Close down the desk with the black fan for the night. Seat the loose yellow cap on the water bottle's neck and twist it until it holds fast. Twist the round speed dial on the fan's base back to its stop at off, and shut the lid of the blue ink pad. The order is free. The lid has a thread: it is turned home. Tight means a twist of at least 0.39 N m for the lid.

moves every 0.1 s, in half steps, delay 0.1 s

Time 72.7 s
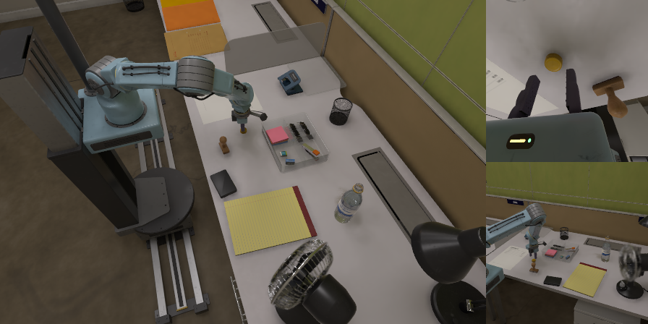C554 R497744464500600500500500400045e467633417

hold
hold
hold
hold
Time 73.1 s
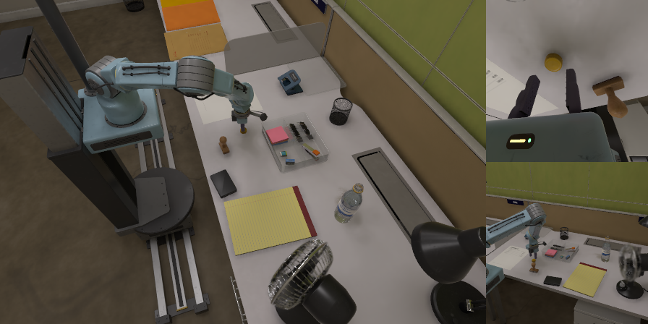C554 R497744464500600500500500400045e467633417

hold
hold
hold
hold
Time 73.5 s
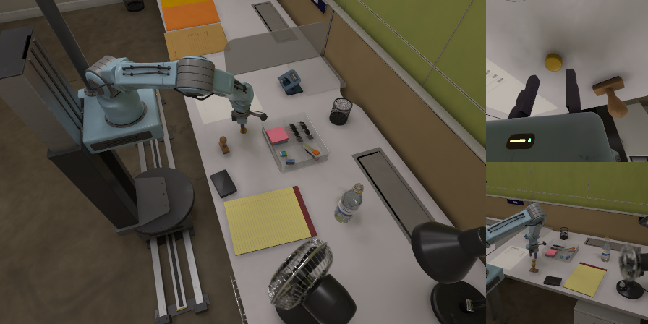C554 R497744464500600500500500400045e467633417

hold
hold
hold
hold
